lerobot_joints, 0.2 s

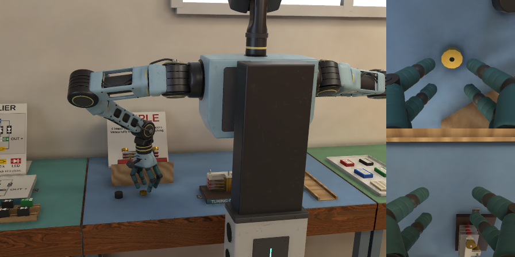R joints 61 76 -78 133 -103 79 56, 344 -240 158, 0 9 -100, -100 -1 0, 50, tips 18 -33 131, 19 33 131, -19 33 131, -19 -33 131. L joints 74 78 -117 123 -120 53 100, 326 299 34, 6 -6 -100, 71 71 0, 36, tips 19 26 131, 19 -26 131, -19 -26 131, -19 26 131. Torso joints 757. Base. Camera -1187 434 666, 95 -19 -26, -19 -98 2
{"right_j1.pos": 60.8, "right_j2.pos": 76.2, "right_j3.pos": -77.7, "right_j4.pos": 132.7, "right_j5.pos": -103.5, "right_j6.pos": 78.5, "right_j7.pos": 56.0, "right_grip.pos": 45, "right_thumb_x.pos": 18.5, "right_thumb_y.pos": -33.1, "right_thumb_z.pos": 130.5, "right_index_x.pos": 18.6, "right_index_y.pos": 33.1, "right_index_z.pos": 130.9, "right_middle_x.pos": -18.6, "right_middle_y.pos": 33.0, "right_middle_z.pos": 130.8, "right_ring_x.pos": -18.6, "right_ring_y.pos": -33.1, "right_ring_z.pos": 130.7, "left_j1.pos": 74.1, "left_j2.pos": 78.0, "left_j3.pos": -117.0, "left_j4.pos": 122.6, "left_j5.pos": -120.2, "left_j6.pos": 52.7, "left_j7.pos": 99.5, "left_grip.pos": 32, "left_thumb_x.pos": 18.6, "left_thumb_y.pos": 26.3, "left_thumb_z.pos": 131.0, "left_index_x.pos": 18.6, "left_index_y.pos": -26.1, "left_index_z.pos": 131.4, "left_middle_x.pos": -18.6, "left_middle_y.pos": -25.8, "left_middle_z.pos": 131.0, "left_ring_x.pos": -18.6, "left_ring_y.pos": 25.7, "left_ring_z.pos": 131.0, "t1.pos": 757.4, "forward.pos": 0.0, "left.pos": 0.0, "turn_left.pos": 0.0}

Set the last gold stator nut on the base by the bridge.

{"right_j1.pos": 60.8, "right_j2.pos": 76.2, "right_j3.pos": -77.6, "right_j4.pos": 132.8, "right_j5.pos": -103.4, "right_j6.pos": 78.6, "right_j7.pos": 56.0, "right_grip.pos": 45, "right_thumb_x.pos": 18.5, "right_thumb_y.pos": -33.1, "right_thumb_z.pos": 130.5, "right_index_x.pos": 18.6, "right_index_y.pos": 33.2, "right_index_z.pos": 131.0, "right_middle_x.pos": -18.6, "right_middle_y.pos": 33.1, "right_middle_z.pos": 130.9, "right_ring_x.pos": -18.6, "right_ring_y.pos": -33.2, "right_ring_z.pos": 130.8, "left_j1.pos": 74.9, "left_j2.pos": 76.3, "left_j3.pos": -119.7, "left_j4.pos": 120.7, "left_j5.pos": -121.1, "left_j6.pos": 50.5, "left_j7.pos": 100.6, "left_grip.pos": 32, "left_thumb_x.pos": 18.4, "left_thumb_y.pos": 26.6, "left_thumb_z.pos": 131.0, "left_index_x.pos": 18.6, "left_index_y.pos": -26.7, "left_index_z.pos": 131.3, "left_middle_x.pos": -18.6, "left_middle_y.pos": -25.4, "left_middle_z.pos": 131.1, "left_ring_x.pos": -18.6, "left_ring_y.pos": 25.4, "left_ring_z.pos": 131.1, "t1.pos": 756.8, "forward.pos": 0.0, "left.pos": 0.1, "turn_left.pos": 0.0}
